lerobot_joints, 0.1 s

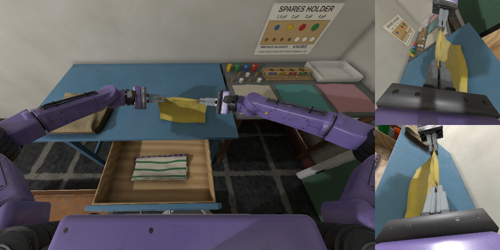R joints 92 56 72 103 -2 -20 43, 574 -72 947, 39 87 -30, 67 -5 74, 4. L joints 94 56 69 91 8 -44 44, 588 119 948, 26 -92 -30, -67 5 -74, 8. Torso joints 694. Base. Head 0 55. Camera 122 0 1399, 57 0 -82, 0 -100 0
{"right_j1.pos": 91.9, "right_j2.pos": 55.9, "right_j3.pos": 71.5, "right_j4.pos": 103.4, "right_j5.pos": -2.1, "right_j6.pos": -20.2, "right_j7.pos": 43.0, "right_grip.pos": 5, "left_j1.pos": 94.0, "left_j2.pos": 55.6, "left_j3.pos": 69.0, "left_j4.pos": 91.4, "left_j5.pos": 7.6, "left_j6.pos": -43.5, "left_j7.pos": 43.7, "left_grip.pos": 8, "t1.pos": 694.1, "forward.pos": 0.0, "left.pos": 0.0, "turn_left.pos": 0.0, "pan.pos": 0.0, "tilt.pos": 55.0}

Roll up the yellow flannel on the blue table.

{"right_j1.pos": 85.5, "right_j2.pos": 58.5, "right_j3.pos": 79.3, "right_j4.pos": 105.9, "right_j5.pos": -2.9, "right_j6.pos": -18.4, "right_j7.pos": 32.3, "right_grip.pos": 6, "left_j1.pos": 91.1, "left_j2.pos": 58.9, "left_j3.pos": 73.3, "left_j4.pos": 95.4, "left_j5.pos": 7.8, "left_j6.pos": -39.9, "left_j7.pos": 32.9, "left_grip.pos": 6, "t1.pos": 694.1, "forward.pos": 0.2, "left.pos": 0.0, "turn_left.pos": 0.0, "pan.pos": 0.0, "tilt.pos": 55.0}
